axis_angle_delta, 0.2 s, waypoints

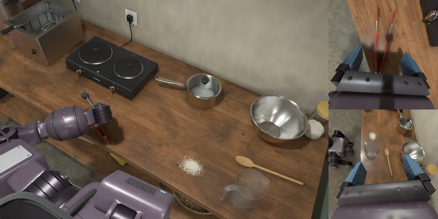R 597 -421 419, 18 81 -56, 93 4 36, 94. L 536 480 102, 27 57 -77, 90 -43 0, 94. Camera 67 -118 1052, 55 30 -78, 52 -86 4

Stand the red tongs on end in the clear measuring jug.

right position: 0.0 0.0 0.0
left position: 0.3 0.8 -1.4; gripper: 6.6
